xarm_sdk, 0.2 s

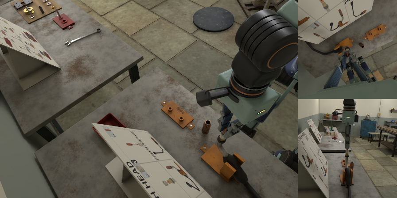R 530 -177 212, -1 1 -100, -39 -92 -1, 10. Camera 812 -141 699, -38 -43 -82, -66 75 -8
arm.set_servo_cartesian([530.2, -176.8, 212.1, -179.5, 0.9, -22.7])
arm.set_gripper_position(63)

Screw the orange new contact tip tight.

arm.set_servo_cartesian([531.0, -177.4, 209.1, -179.5, 0.9, -29.7])
arm.set_gripper_position(3)
